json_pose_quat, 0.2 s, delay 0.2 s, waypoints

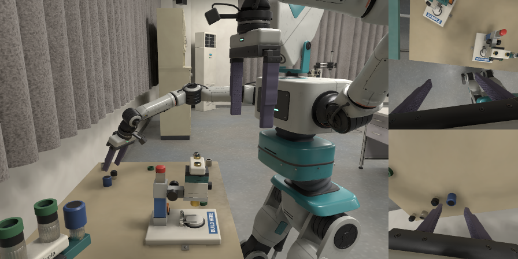R 714 -345 849, 37 -32 -87, 65 76 0, 64. L 400 330 1178, 0 0 -100, 0 -100 0, 128. Base. Camera 666 843 1284, -26 -94 -24, -96 27 0
{"right": {"position": [0.714, -0.345, 0.849], "rotation": [0.236, 0.334, 0.908, -0.088], "gripper": 0.064}, "left": {"position": [0.400, 0.330, 1.178], "rotation": [0.000, 1.000, 0.001, 0.001], "gripper": 0.128}, "base": [0.000, 0.000, 0.000]}

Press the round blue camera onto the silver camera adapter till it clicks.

{"right": {"position": [0.740, -0.377, 0.817], "rotation": [0.261, 0.288, 0.918, -0.083]}, "left": {"position": [0.400, 0.330, 1.179], "rotation": [0.000, 1.000, 0.001, 0.000]}}
